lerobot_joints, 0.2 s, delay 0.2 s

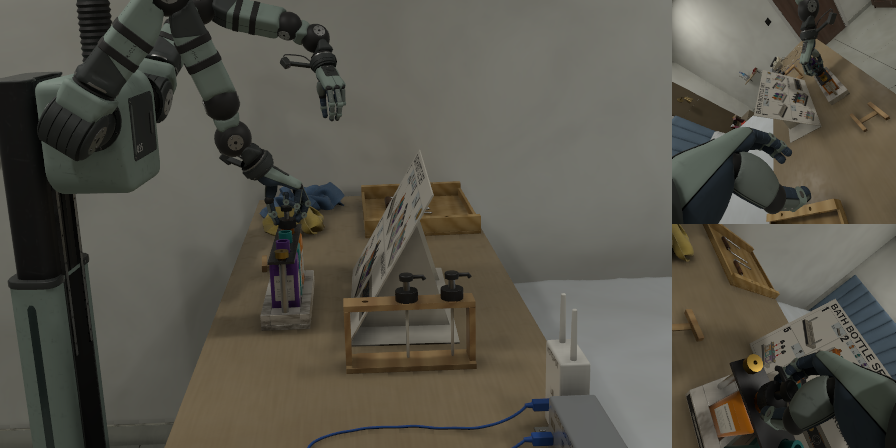R joints 147 -7 21 132 0 24 -9, 422 -45 163, 2 2 -100, 89 46 3, 29, tips 12 18 104, 20 59 105, 5 59 104, -8 36 47. L joints 166 46 -4 94 10 -56 -90, 468 364 310, 0 -1 -100, -50 87 -1, 41, tips 13 -12 104, 19 -66 106, 5 -66 106, -8 -34 56. Torso joints 752. Base. Camera 726 -1743 603, -12 96 -26, 99 11 -5
{"right_j1.pos": 146.8, "right_j2.pos": -6.7, "right_j3.pos": 20.5, "right_j4.pos": 132.4, "right_j5.pos": -0.3, "right_j6.pos": 24.1, "right_j7.pos": -8.6, "right_grip.pos": 36, "right_thumb_x.pos": 12.0, "right_thumb_y.pos": 17.7, "right_thumb_z.pos": 104.4, "right_index_x.pos": 20.1, "right_index_y.pos": 58.8, "right_index_z.pos": 105.1, "right_middle_x.pos": 5.0, "right_middle_y.pos": 59.2, "right_middle_z.pos": 104.4, "right_ring_x.pos": -8.2, "right_ring_y.pos": 36.0, "right_ring_z.pos": 46.8, "left_j1.pos": 165.9, "left_j2.pos": 45.7, "left_j3.pos": -3.8, "left_j4.pos": 94.1, "left_j5.pos": 10.0, "left_j6.pos": -55.7, "left_j7.pos": -89.9, "left_grip.pos": 51, "left_thumb_x.pos": 12.6, "left_thumb_y.pos": -12.2, "left_thumb_z.pos": 104.4, "left_index_x.pos": 19.5, "left_index_y.pos": -65.9, "left_index_z.pos": 105.7, "left_middle_x.pos": 5.2, "left_middle_y.pos": -66.3, "left_middle_z.pos": 105.5, "left_ring_x.pos": -8.1, "left_ring_y.pos": -33.8, "left_ring_z.pos": 55.6, "t1.pos": 751.8, "forward.pos": 0.0, "left.pos": 0.0, "turn_left.pos": 0.0}

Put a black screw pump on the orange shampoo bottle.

{"right_j1.pos": 141.2, "right_j2.pos": -13.4, "right_j3.pos": 45.2, "right_j4.pos": 127.5, "right_j5.pos": 49.0, "right_j6.pos": 10.5, "right_j7.pos": 51.9, "right_grip.pos": 17, "right_thumb_x.pos": 14.9, "right_thumb_y.pos": 39.7, "right_thumb_z.pos": 98.4, "right_index_x.pos": 18.5, "right_index_y.pos": 48.3, "right_index_z.pos": 102.4, "right_middle_x.pos": 4.9, "right_middle_y.pos": 49.6, "right_middle_z.pos": 101.0, "right_ring_x.pos": -8.2, "right_ring_y.pos": 36.0, "right_ring_z.pos": 46.8, "left_j1.pos": 165.8, "left_j2.pos": 45.7, "left_j3.pos": -3.7, "left_j4.pos": 94.1, "left_j5.pos": 9.9, "left_j6.pos": -55.7, "left_j7.pos": -89.8, "left_grip.pos": 52, "left_thumb_x.pos": 12.7, "left_thumb_y.pos": -12.0, "left_thumb_z.pos": 104.4, "left_index_x.pos": 19.5, "left_index_y.pos": -65.6, "left_index_z.pos": 105.7, "left_middle_x.pos": 5.2, "left_middle_y.pos": -65.9, "left_middle_z.pos": 105.5, "left_ring_x.pos": -8.1, "left_ring_y.pos": -33.9, "left_ring_z.pos": 55.6, "t1.pos": 751.8, "forward.pos": 0.0, "left.pos": 0.0, "turn_left.pos": 0.0}
